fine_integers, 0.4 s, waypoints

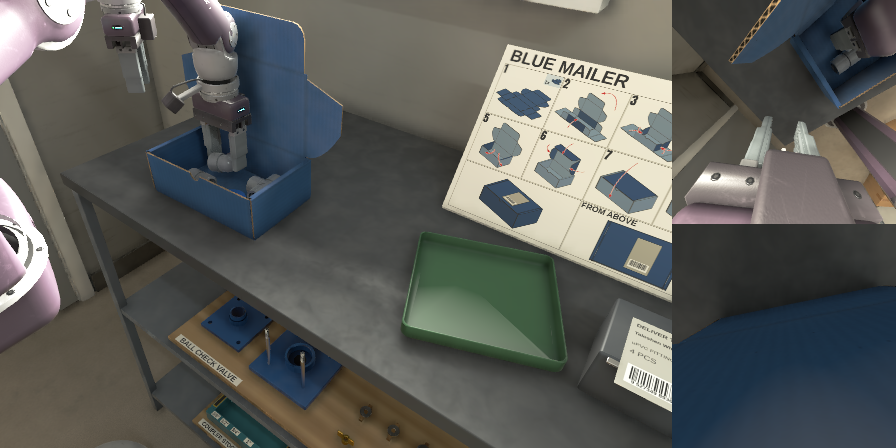R 529 43 57, -2 -1 -100, 3 -100 1, 53. L 491 218 169, 0 1 -100, -73 -68 0, 34. Base. Camera 27 -558 505, 65 45 -62, 59 -80 4
52943,4321,5719,31299,496,-247,5269,49070,21797,16943,-28763,12459,105,3373,0,0,0

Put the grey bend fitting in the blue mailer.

53018,4188,3562,31362,479,-64,6969,49024,21769,16965,-28753,12456,117,3373,10,7,2
